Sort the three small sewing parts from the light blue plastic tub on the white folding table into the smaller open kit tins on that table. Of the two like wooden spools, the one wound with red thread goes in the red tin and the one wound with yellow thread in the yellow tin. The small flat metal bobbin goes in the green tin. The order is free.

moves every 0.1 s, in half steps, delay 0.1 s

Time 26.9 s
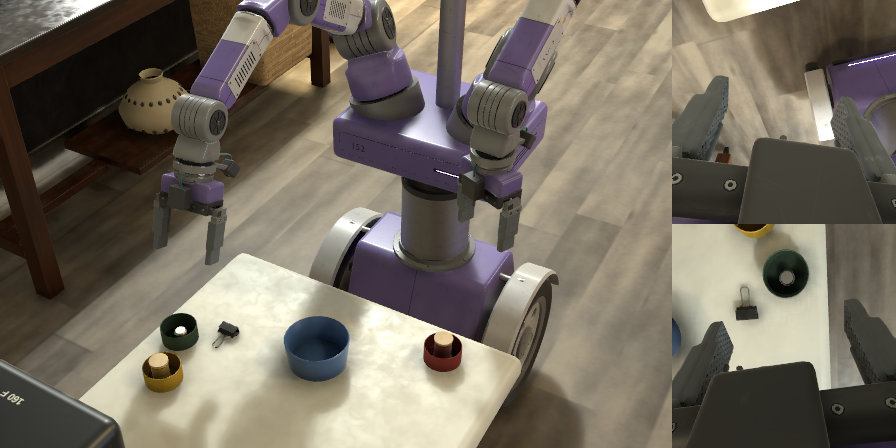C536 R432725537483593466411500546094e477646619 L557716535500600500446500584094e594620589

hold
hold
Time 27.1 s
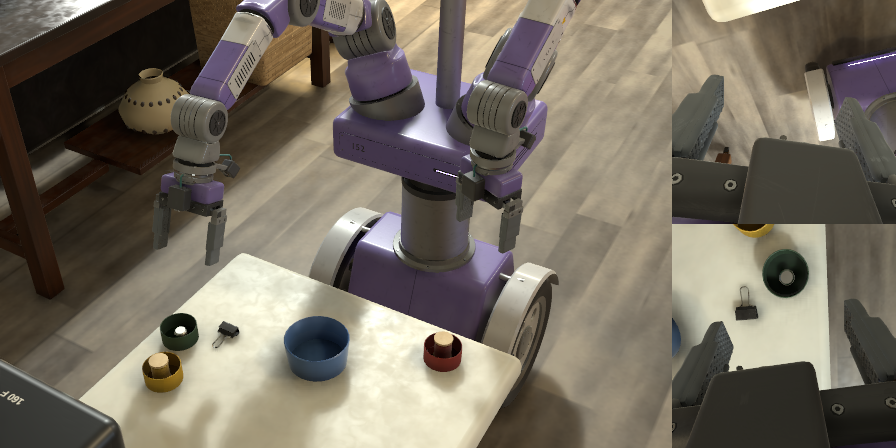C536 R432725537483593466411500546094e477646619 L557716535500600500446500584094e594620589

hold
hold
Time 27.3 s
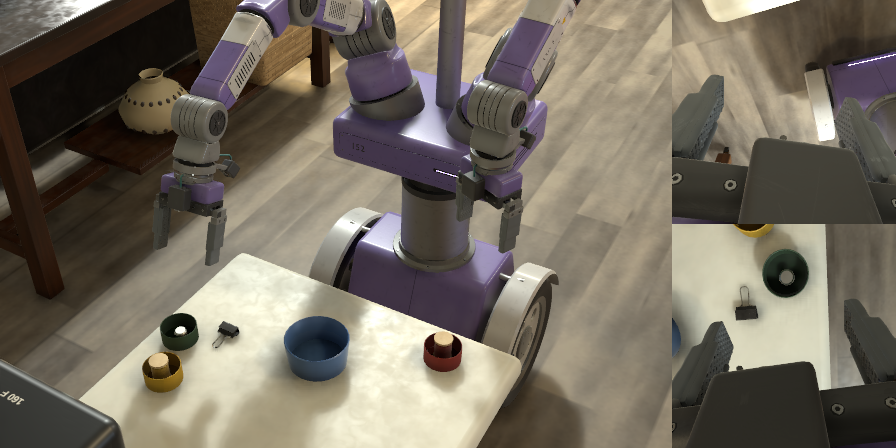C536 R432726537483593467411500546094e477646619 L557716535500600500446500584094e594620589

hold
hold
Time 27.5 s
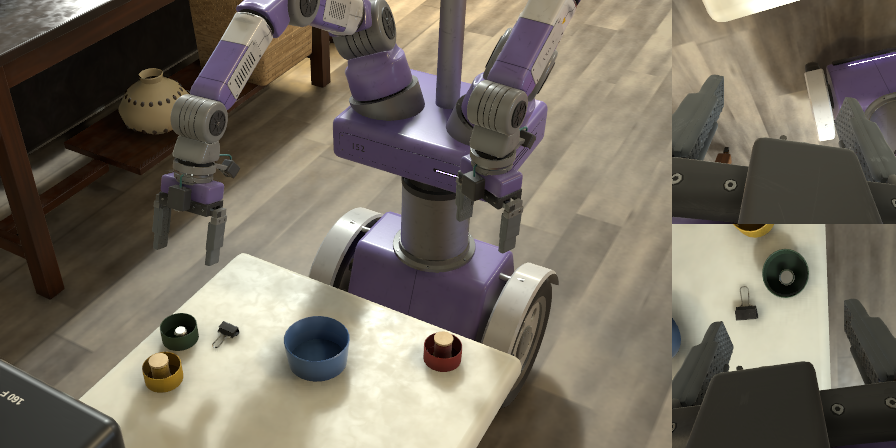C536 R432726537483593467411500546094e477646619 L557716535500600500446500584094e594620589

hold
hold
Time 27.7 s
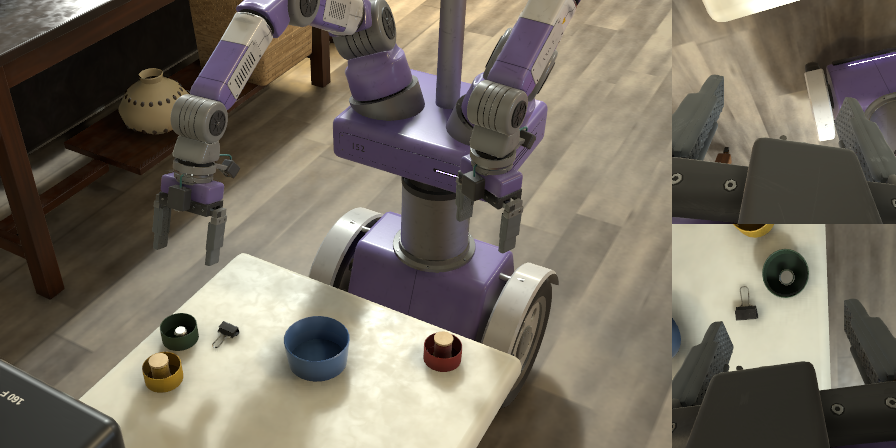C536 R432726537483593467411500546094e477646619 L557716535500600500446500584094e594620589

done
